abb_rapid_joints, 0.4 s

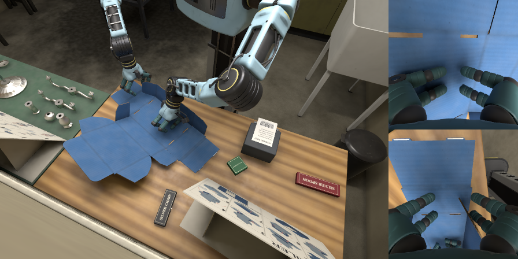R joints 36 58 -77 117 53 -67 -119, 328 -185 39, 0 12 -99, -100 1 1, 57, tips 19 -37 119, 19 37 119, -19 38 119, -19 -37 119. L joints 68 19 -124 102 29 -62 -66, 382 46 2, 40 -3 -92, 92 3 40, 20, tips 19 18 109, 19 -18 108, -19 -18 109, -19 18 109. Torso joints 788. Base. Camera 662 478 776, -40 -37 -84, -69 73 0
T_ROB_R: MoveAbsJ [35.9,57.7,-77.2,116.8,52.8,-67.4,-118.6], vmax, fine, tool0;
T_ROB_R: g_MoveTo 57.4;
T_ROB_R: Set_thumb [18.9,-37.0,119.0];
T_ROB_R: Set_index [18.6,36.6,118.8];
T_ROB_R: Set_middle [-18.6,38.1,119.4];
T_ROB_R: Set_ring [-18.6,-36.5,119.0];
T_ROB_L: MoveAbsJ [67.7,19.0,-124.0,101.5,28.8,-62.3,-65.9], vmax, fine, tool0;
T_ROB_L: g_MoveTo 19.8;
T_ROB_L: Set_thumb [18.5,18.3,109.2];
T_ROB_L: Set_index [18.6,-17.7,108.0];
T_ROB_L: Set_middle [-18.6,-18.2,109.1];
T_ROB_L: Set_ring [-18.6,18.4,108.7];
Set_torso [788.3];
Set_base [0.0,0.0,0.0];

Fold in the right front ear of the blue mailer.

T_ROB_R: MoveAbsJ [41.3,43.9,-79.6,109.4,50.9,-74.9,-113.6], vmax, fine, tool0;
T_ROB_R: g_MoveTo 57.3;
T_ROB_R: Set_thumb [18.0,-36.2,118.3];
T_ROB_R: Set_index [18.6,36.2,119.3];
T_ROB_R: Set_middle [-18.6,35.8,118.2];
T_ROB_R: Set_ring [-18.6,-36.4,118.8];
T_ROB_L: MoveAbsJ [66.8,19.1,-124.4,101.2,27.0,-61.9,-64.6], vmax, fine, tool0;
T_ROB_L: g_MoveTo 39.3;
T_ROB_L: Set_thumb [18.5,18.5,109.3];
T_ROB_L: Set_index [18.6,-41.7,118.0];
T_ROB_L: Set_middle [-18.6,-19.0,109.3];
T_ROB_L: Set_ring [-18.6,18.7,108.9];
Set_torso [786.6];
Set_base [0.1,0.0,0.0];
